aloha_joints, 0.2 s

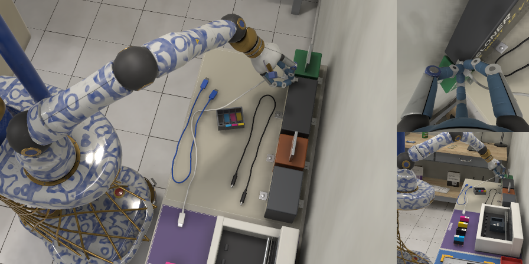R joints -35 54 32 74 -82 49 -90, 574 489 106, 68 13 -72, -71 -16 -69, 5, tips 0 -5 141, 13 2 144, -13 2 144. Torso joints 507. Base. Camera 679 -269 1303, -21 37 -90, 91 41 -4
[-0.603, 0.944, 0.564, 1.285, -1.438, 0.850, -1.562, 0.04, 0.000, -0.005, 0.141, 0.013, 0.002, 0.144, -0.013, 0.002, 0.144, 0.507, 0.000, 0.000, 0.000]

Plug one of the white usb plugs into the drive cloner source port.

[-0.609, 0.957, 0.555, 1.278, -1.449, 0.842, -1.552, 0.00, 0.000, -0.005, 0.141, -0.005, 0.001, 0.135, 0.005, 0.000, 0.135, 0.507, 0.000, 0.000, 0.000]
